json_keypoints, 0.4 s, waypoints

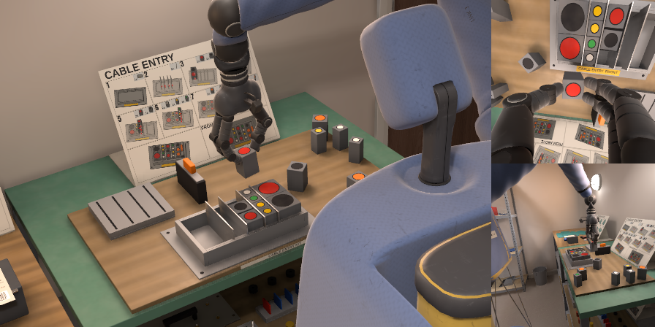R 763 -31 1035, 1 -6 -100, -11 99 -6, 33, tips 0 -28 176, 15 28 178, -15 28 178. Camera -682 598 1972, 78 -34 -53, -44 -90 -7
{"arm": {"points": [761.7, -23.8, 1154.6, 766.3, -57.2, 1036.4, 760.5, -4.3, 1033.2], "thumb": [0.0, -28.2, 176.1], "index": [15.2, 27.6, 178.1], "middle": [-15.2, 27.6, 177.8]}}

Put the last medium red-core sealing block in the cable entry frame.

{"arm": {"points": [702.3, 47.8, 1155.2, 705.4, 18.3, 1037.4, 702.8, 56.7, 1034.0], "thumb": [0.0, -5.0, 167.5], "index": [15.2, 8.6, 172.2], "middle": [-15.2, 9.5, 172.0]}}
